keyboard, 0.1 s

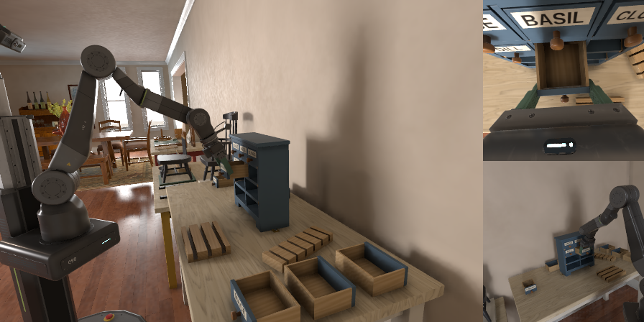R -74 252 1016, 40 90 15, 37 0 -93, 88. Base. Camera 1252, -1 21 98, 100 4 0

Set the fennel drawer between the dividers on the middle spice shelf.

> d11 w4 x10
